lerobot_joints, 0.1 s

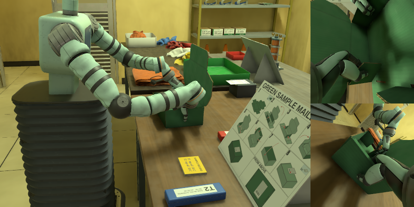R joints 40 30 -21 75 110 -96 -49, 509 -145 36, 9 14 -99, -13 98 13, 3, tips 13 34 102, 16 49 103, 4 50 103. L joints 46 31 -50 100 42 -81 38, 527 78 53, 27 28 -92, -73 69 0, 0, tips 12 -32 103, 17 -41 105, 3 -42 103. Torso joints 254. Base. Camera 299 -1347 564, 6 93 -35, 100 -7 0
{"right_j1.pos": 40.0, "right_j2.pos": 29.5, "right_j3.pos": -21.2, "right_j4.pos": 74.8, "right_j5.pos": 109.6, "right_j6.pos": -96.5, "right_j7.pos": -48.9, "right_grip.pos": 4, "right_thumb_x.pos": 12.9, "right_thumb_y.pos": 33.7, "right_thumb_z.pos": 101.6, "right_index_x.pos": 16.0, "right_index_y.pos": 49.0, "right_index_z.pos": 103.3, "right_middle_x.pos": 4.0, "right_middle_y.pos": 50.2, "right_middle_z.pos": 103.5, "left_j1.pos": 45.5, "left_j2.pos": 31.4, "left_j3.pos": -50.1, "left_j4.pos": 100.3, "left_j5.pos": 42.0, "left_j6.pos": -80.8, "left_j7.pos": 37.7, "left_grip.pos": 0, "left_thumb_x.pos": 11.8, "left_thumb_y.pos": -31.9, "left_thumb_z.pos": 103.3, "left_index_x.pos": 17.5, "left_index_y.pos": -40.7, "left_index_z.pos": 104.9, "left_middle_x.pos": 2.7, "left_middle_y.pos": -41.5, "left_middle_z.pos": 103.4, "t1.pos": 254.4, "forward.pos": 0.0, "left.pos": 0.0, "turn_left.pos": 0.0}

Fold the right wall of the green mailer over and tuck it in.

{"right_j1.pos": 39.5, "right_j2.pos": 28.0, "right_j3.pos": -22.0, "right_j4.pos": 74.5, "right_j5.pos": 103.2, "right_j6.pos": -93.4, "right_j7.pos": -51.7, "right_grip.pos": 0, "right_thumb_x.pos": 15.9, "right_thumb_y.pos": 54.7, "right_thumb_z.pos": 90.6, "right_index_x.pos": 17.0, "right_index_y.pos": 34.0, "right_index_z.pos": 97.3, "right_middle_x.pos": 4.0, "right_middle_y.pos": 45.2, "right_middle_z.pos": 101.5, "left_j1.pos": 45.7, "left_j2.pos": 31.3, "left_j3.pos": -50.2, "left_j4.pos": 99.0, "left_j5.pos": 42.2, "left_j6.pos": -79.6, "left_j7.pos": 37.0, "left_grip.pos": 0, "left_thumb_x.pos": 18.2, "left_thumb_y.pos": -62.1, "left_thumb_z.pos": 86.7, "left_index_x.pos": 14.5, "left_index_y.pos": -13.3, "left_index_z.pos": 86.2, "left_middle_x.pos": 3.8, "left_middle_y.pos": -35.3, "left_middle_z.pos": 100.3, "t1.pos": 253.5, "forward.pos": 0.0, "left.pos": 0.2, "turn_left.pos": 0.0}
